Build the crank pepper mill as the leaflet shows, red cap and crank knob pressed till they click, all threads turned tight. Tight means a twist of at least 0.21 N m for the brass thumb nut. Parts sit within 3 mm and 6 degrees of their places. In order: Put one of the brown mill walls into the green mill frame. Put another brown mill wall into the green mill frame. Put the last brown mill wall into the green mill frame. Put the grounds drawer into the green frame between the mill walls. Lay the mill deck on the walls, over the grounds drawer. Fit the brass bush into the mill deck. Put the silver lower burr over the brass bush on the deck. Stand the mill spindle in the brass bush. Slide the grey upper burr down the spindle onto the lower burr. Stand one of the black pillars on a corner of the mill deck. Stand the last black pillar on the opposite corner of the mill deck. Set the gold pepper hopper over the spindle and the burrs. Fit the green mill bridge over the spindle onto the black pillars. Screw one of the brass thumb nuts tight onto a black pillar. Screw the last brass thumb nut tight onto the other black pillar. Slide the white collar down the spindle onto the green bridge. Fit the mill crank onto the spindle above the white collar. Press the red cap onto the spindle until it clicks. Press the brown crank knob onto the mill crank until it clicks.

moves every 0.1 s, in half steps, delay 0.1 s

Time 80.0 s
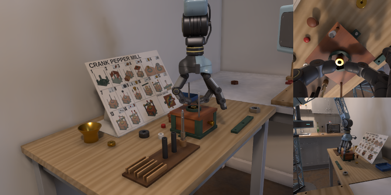C516 R539576472499600500600501497016t500476658i530598675m500515661r470598675e540406414

R583474548t500501499i500515489r500516489
R594484553t500503500i500511491r500512491e552494542
R597490553e551500546
R594496551500502500500i500505496r500504497e549504545
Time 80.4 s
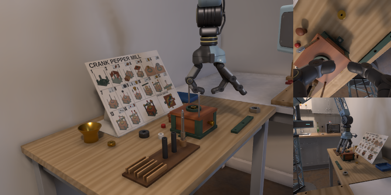C516 R557570482499600500600501497022t500476658i530621660m500521660r470622659e552403421

R581500544
R567506537
R540504522
R516502508r500501499
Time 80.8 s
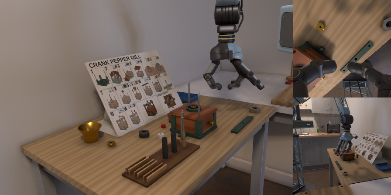C516 R571570490499600500600501496021t500477658i530625657m500521660r470624658e559404428

hold
hold
hold
Rt500494505m500506505
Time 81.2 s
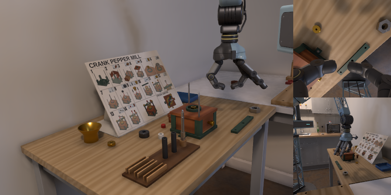C516 R573570491499600500600501496021t500477658i530625657m500521660r470625657e560404429

Rt500476517m500524516
Rt500454521m500550520
Rt500442514m500559513
Rt500450503m500542504
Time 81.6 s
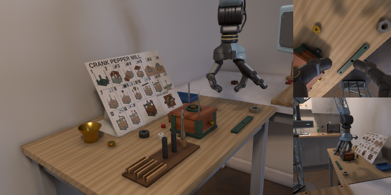C516 R573570491499600500600501496061t500459673i530625657m500543675r470625657e560404429

Rm500526497
Rt500484496
hold
R502500501t500499499m500500499
